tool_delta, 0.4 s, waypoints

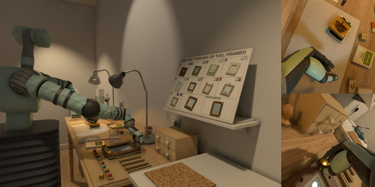R -19 394 996, 0 100 0, 76 0 -65, 19, tips 12 21 104, 18 54 106, 3 52 106. L -357 333 1386, 88 42 23, 47 -85 -24, 13, tips 10 -16 105, 17 -43 105, 3 -42 105. Base. Camera 445, 0 9 100, 100 1 0

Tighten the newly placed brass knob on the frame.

R501499486500500424512t501496500i500507499m500509499 L500500500500500500499t500500500i500501500m500501500 B500500500
